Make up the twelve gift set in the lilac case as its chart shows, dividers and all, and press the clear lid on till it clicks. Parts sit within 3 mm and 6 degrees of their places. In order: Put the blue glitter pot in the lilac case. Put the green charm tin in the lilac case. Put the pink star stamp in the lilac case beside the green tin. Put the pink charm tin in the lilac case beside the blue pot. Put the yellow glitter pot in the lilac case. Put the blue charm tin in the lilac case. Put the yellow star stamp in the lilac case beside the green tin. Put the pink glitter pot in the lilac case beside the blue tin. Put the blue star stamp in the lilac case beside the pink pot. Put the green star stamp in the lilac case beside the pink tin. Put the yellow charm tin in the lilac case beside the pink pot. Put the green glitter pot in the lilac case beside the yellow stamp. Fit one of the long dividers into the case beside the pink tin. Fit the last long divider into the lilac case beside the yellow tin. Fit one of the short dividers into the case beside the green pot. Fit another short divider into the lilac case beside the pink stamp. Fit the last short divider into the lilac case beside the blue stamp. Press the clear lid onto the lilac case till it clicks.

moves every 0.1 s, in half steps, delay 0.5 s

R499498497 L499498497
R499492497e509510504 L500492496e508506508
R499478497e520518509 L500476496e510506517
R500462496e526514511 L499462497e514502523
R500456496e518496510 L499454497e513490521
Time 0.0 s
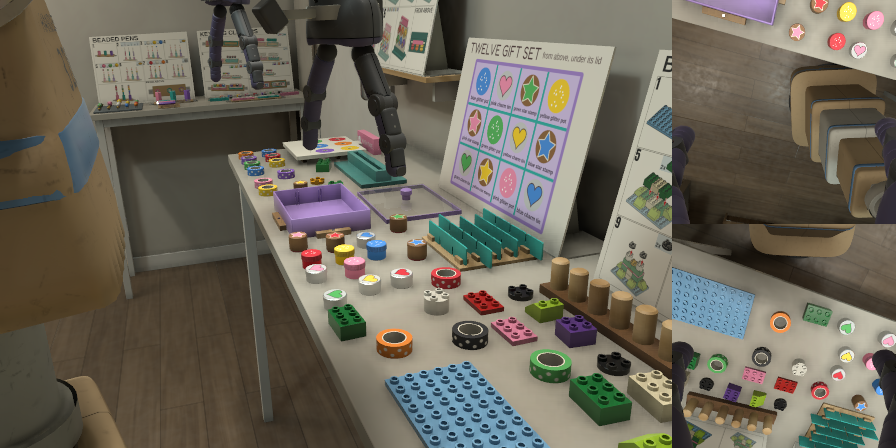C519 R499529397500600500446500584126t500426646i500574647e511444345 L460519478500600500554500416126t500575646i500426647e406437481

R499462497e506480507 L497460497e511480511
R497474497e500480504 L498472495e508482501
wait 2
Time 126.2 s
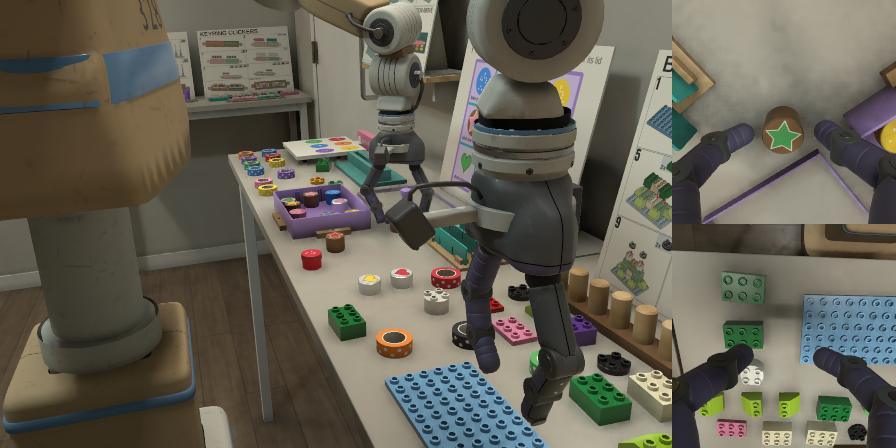C519 R525559343500600500474500596043t500470646i500529646e513463297 L520582498500600500406500535043t500530646i500471647e475484511

Lt500499500i500501500
Lt500496499i500507498
Lt500492497i500513495
Lt500489496i500517494
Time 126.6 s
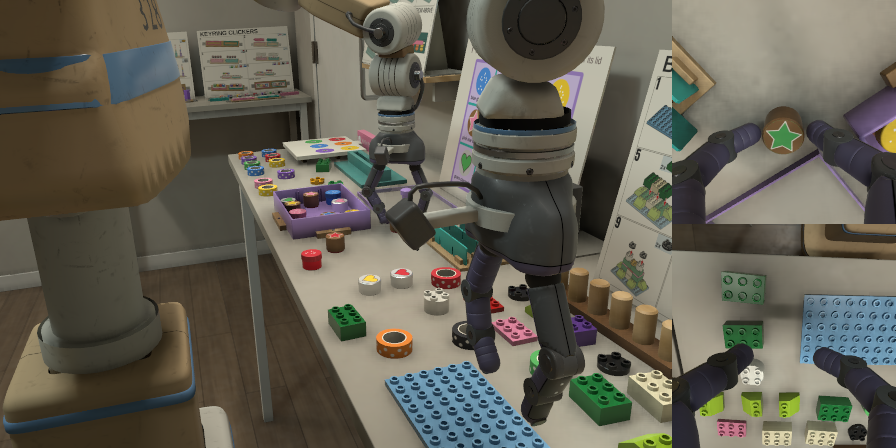C519 R525559343500600500474500596043t500470646i500529646e513463297 L520582498500600500406500535029t500523646i500477647e475484511

L496494500
L496474500t500489496e502482501
L496450500e499466506
L492434503500502500500e495454511
L483430508e488454519
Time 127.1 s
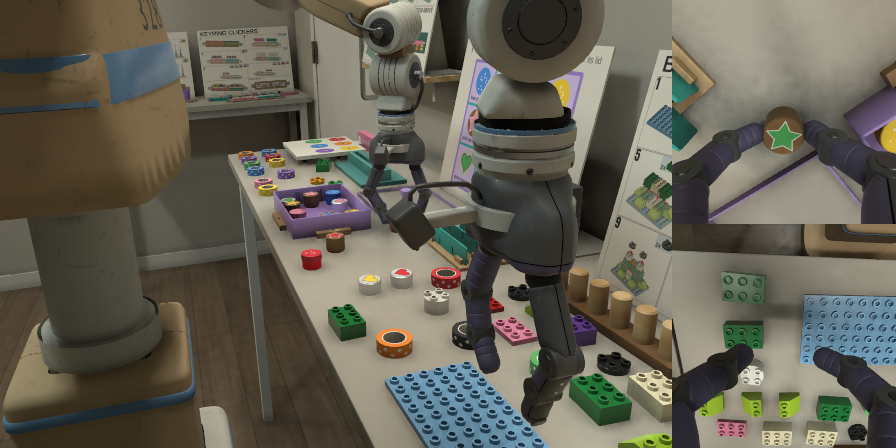C519 R525559343500600500474500596043t500470646i500529646e513463297 L520582498500600500406500535026t500521646i500479646e475484511

L465444520500506500500e474464535
L442466534499508502500
L423484548499510502500
L409494557499512502500
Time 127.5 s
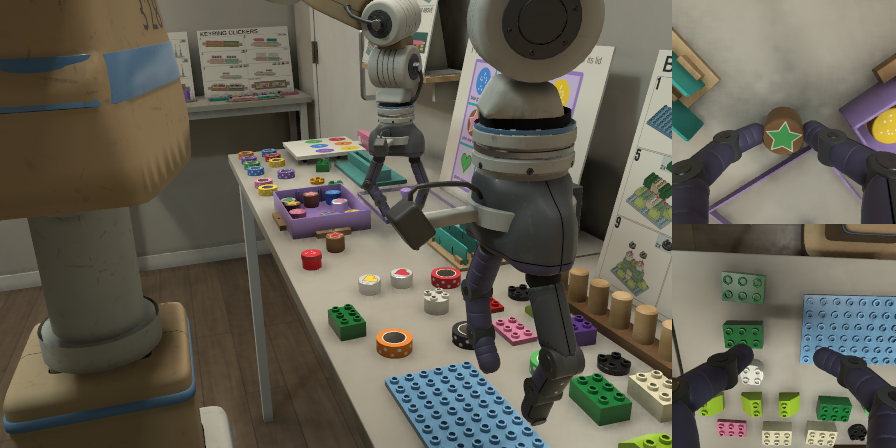C519 R525559343500600500473500596043t500470646i500529646e513463297 L520576498501600500406500535024t500520646i500479646e474477514

L409500555499514502500
L418506550499512502500
L441524538500510500500
L459544526500506500500
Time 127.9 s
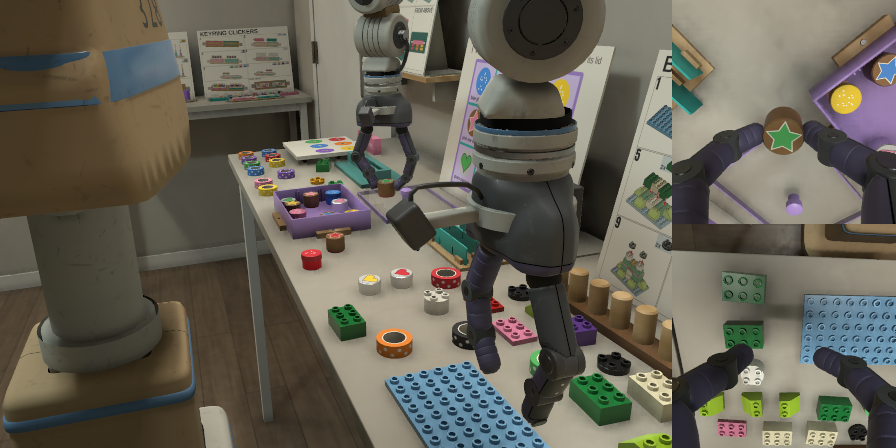C519 R525559343500600500473500596043t500470646i500529646e513463297 L514567502501600501408500539024t500520646i500479646e468472520

L477554512
L490554504
L498540499
L499526497
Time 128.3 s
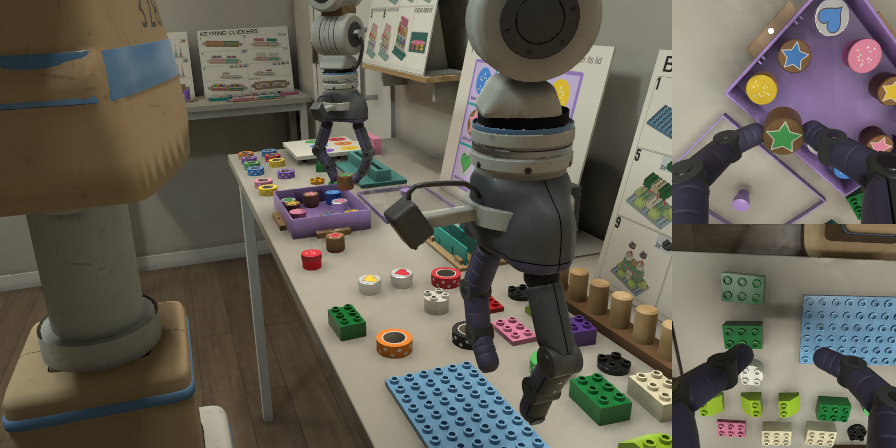C519 R525559343500600500474500596043t500470646i500529646e513463297 L495567515500600500412500547024t500520646i500479646e450472535

L497512497
L496502498
hold
hold
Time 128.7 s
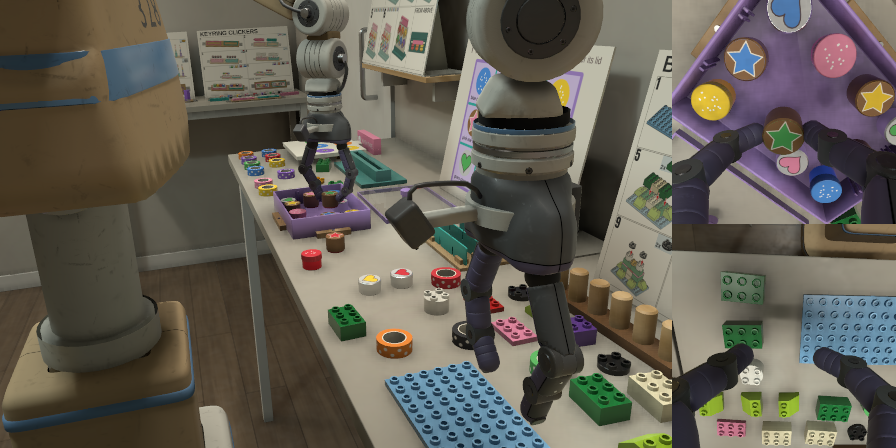C519 R525559343500600500474500596043t500470646i500529646e513463298 L491577517500600500413500549024t500520646i500479646e450477535

hold
hold
L501496498
hold
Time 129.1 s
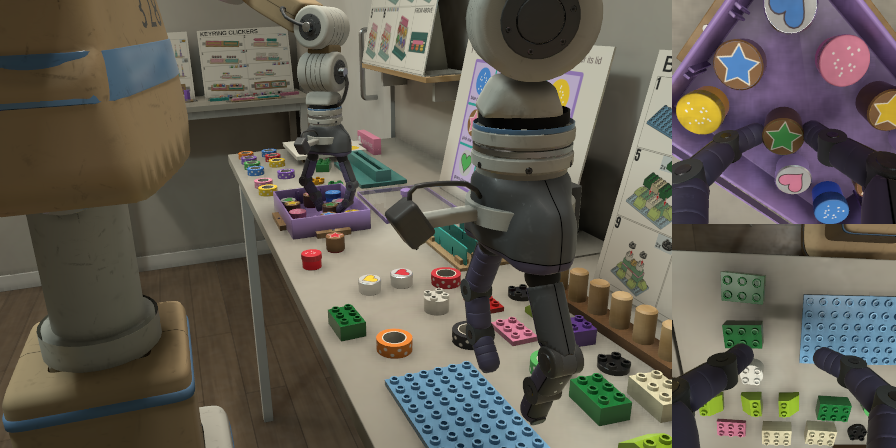C519 R525559343500600500473500596043t500470646i500529646e513463298 L491581517500600500413500549024t500520646i500479646e450479535

L501496498
hold
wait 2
Lt500495499i500508498
Lt500499500i500501500
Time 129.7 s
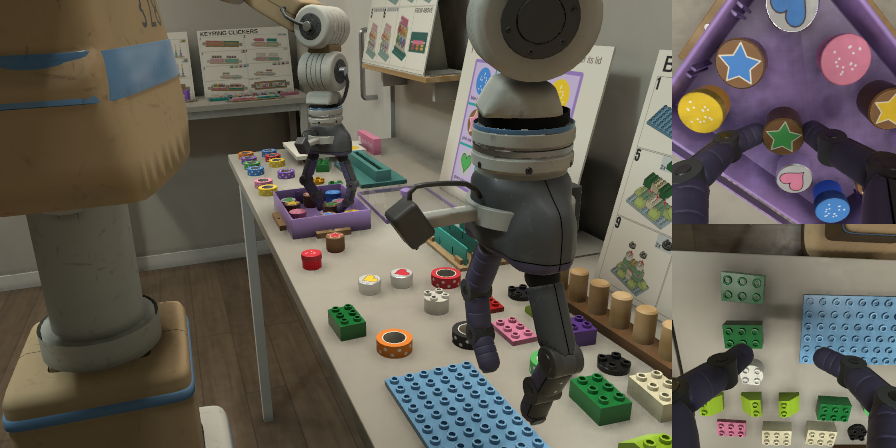C519 R525559343500600500474500596043t500470646i500529646e513463298 L491581517500600500413500549024t500520646i500479646e451479534

Lt500502500i500498500
Lt500504500i500496500
Lt500504500i500496500
Lt500504500
hold
Li500499500
L498488499500502500500t500501500i500499500
L498472499e504480500
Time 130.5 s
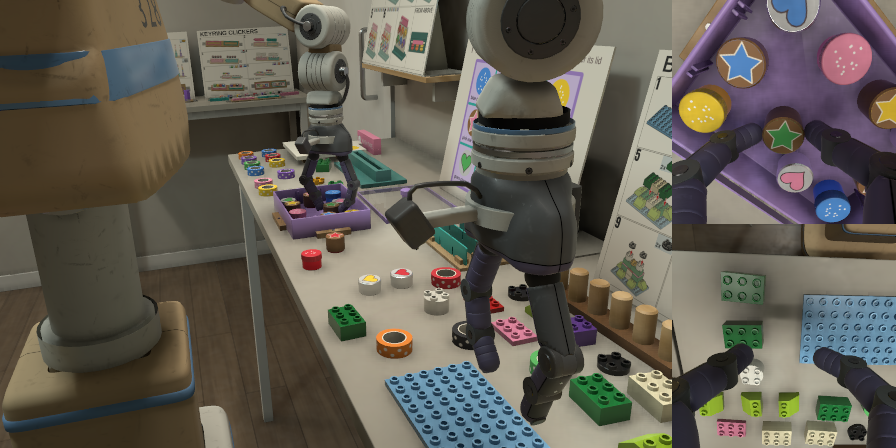C519 R525559343500600500474500596043t500470646i500529646e513463298 L491581517500600500413500549034t500525646i500475647e451479534

L496468498500510500500
L492478499500526500500
L487488499500544500500
L486496498500556500500
L485496500500564500500
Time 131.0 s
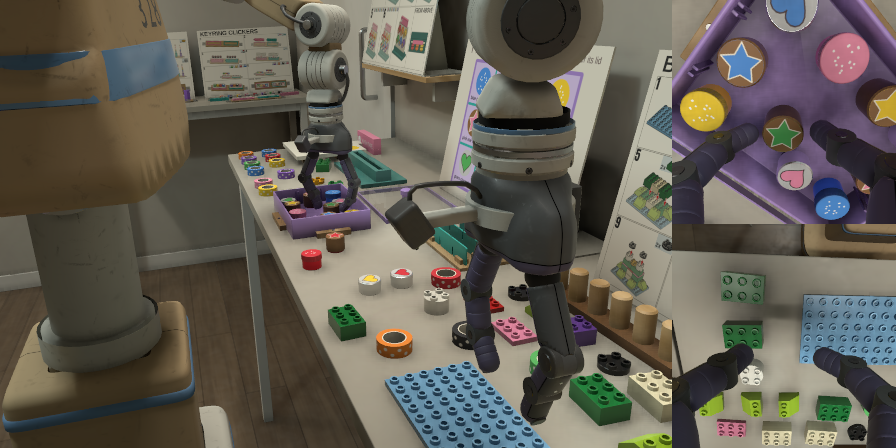C519 R525559343500600500474500596043t500470646i500529646e513463298 L491580517500600500413500550037t500527646i500474647e451479534

L485496500500566500500
L483496499500566500500
L484496497502568501500
L486496498502564501500
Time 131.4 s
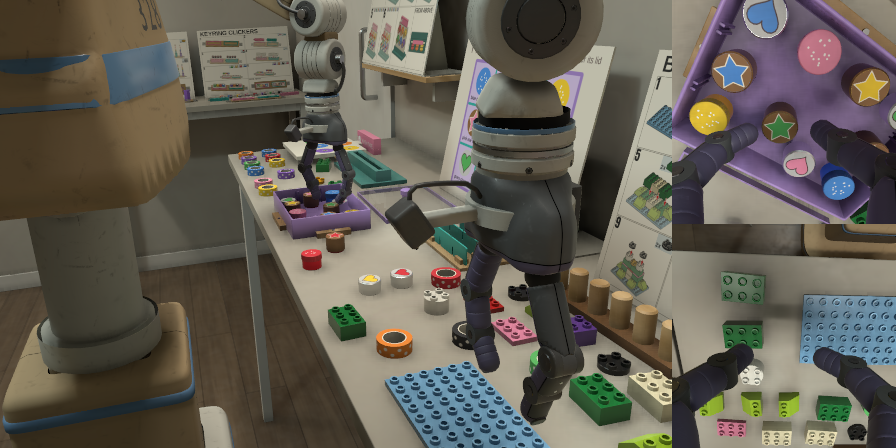C519 R525559343500600500474500596043t500470646i500529646e513463297 L490576517500600500426500568038t500527646i500473647e449475535

L487496499500556500500
L489496500500538500500
hold
L496496498500504500500
